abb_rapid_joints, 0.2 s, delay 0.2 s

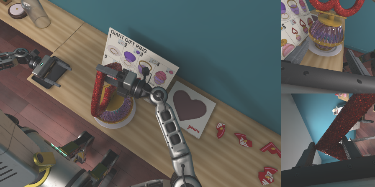R joints 109 44 -92 98 6 46 12, 404 13 1237, -19 98 0, 1 0 -100, 62. L joints 32 98 -50 112 -6 60 -104, 354 263 997, 19 -95 -24, -98 -20 0, 90. Torso joints 359. Base. Camera 242 -219 1741, 33 15 -93, 56 -83 6
T_ROB_R: MoveAbsJ [109.1,43.9,-91.9,98.4,6.4,46.0,12.3], vmax, fine, tool0;
T_ROB_R: g_MoveTo 62.0;
T_ROB_L: MoveAbsJ [32.4,97.9,-50.1,111.8,-5.9,59.5,-103.5], vmax, fine, tool0;
T_ROB_L: g_MoveTo 89.7;
Set_torso [358.6];
Set_base [0.0,0.0,0.0];

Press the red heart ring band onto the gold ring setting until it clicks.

T_ROB_R: MoveAbsJ [108.6,44.2,-91.8,98.9,6.3,45.7,11.8], vmax, fine, tool0;
T_ROB_R: g_MoveTo 90.0;
T_ROB_L: MoveAbsJ [32.4,97.8,-50.1,111.7,-5.9,59.6,-103.5], vmax, fine, tool0;
